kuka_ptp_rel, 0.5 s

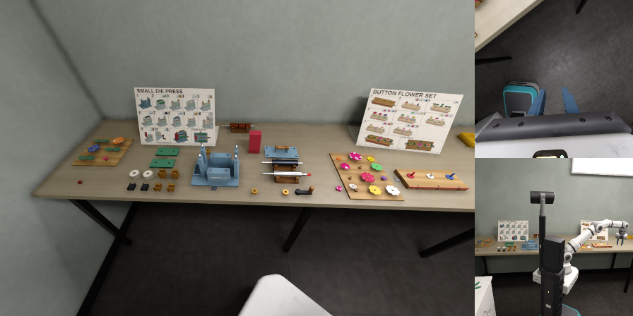R joints 36 50 49 0 82 -46, 628 -409 203, 0 0 -100, 17 -98 0, 32. Torso joints 442. Base. Head 38 45. Camera -13 199 675, 56 43 -71, 61 -79 0

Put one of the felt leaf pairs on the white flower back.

PTP_REL {A1 0.10, A2 -0.10, A3 0.19, A4 0.02, A5 -0.12, A6 -0.10}
SET_base({forward -1.1, left -3.7, turn_left 5.42})
